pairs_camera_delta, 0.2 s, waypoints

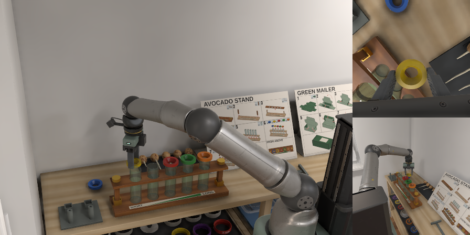R -159 162 1567, -4 89 45, 20 -44 88, 55. Base. Camera 985, 3 -89 -45

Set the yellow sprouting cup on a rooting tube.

position x=+23 y=-25 z=-35 rotation rx=+0.0 ry=+0.1 rz=-0.2 grip=-8 | base forward=+0 left=+0 turn_left=+0.0
